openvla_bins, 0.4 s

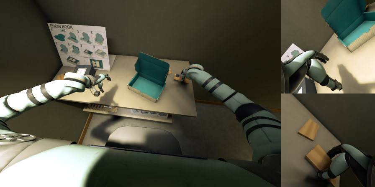R 315 -118 720, 1 47 88, 28 -85 45, 50, tips 13 9 105, 18 71 106, 4 72 105. L -211 -51 571, 4 40 92, -35 86 -36, 73, tips 13 4 104, 18 -82 105, 3 -82 106. Base. Head 6 56. Camera 602, -1 -47 -88

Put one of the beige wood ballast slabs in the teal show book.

120 114 74 128 128 128 111 128 128 128 128 128 128 128 128 128 128 128 128 128 128 128 231 128 128 128 128 128 128 128 128 128 128 128 128 128 128
